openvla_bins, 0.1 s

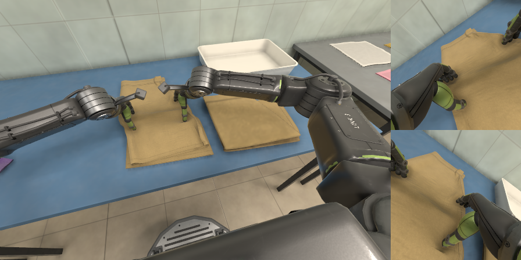R -60 -87 631, -16 63 76, -33 -76 56, 96, tips 15 -13 123, 21 105 124, 4 107 125, -12 106 122, -28 104 102. L -240 -41 592, 9 55 83, 34 77 -54, 64, tips 15 -7 124, 21 -86 126, 4 -87 125, -13 -87 121, -28 -89 109. Base. Head -14 52. Camera 1241, 0 -61 -79

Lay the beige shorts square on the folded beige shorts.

129 129 128 128 128 128 255 128 128 128 128 128 128 127 129 128 128 128 128 128 128 128 128 128 128 128 128 128 169 128 128 128 128 128 128 128 128 128 128 128 128 128 128 128 128 128 128 128 128
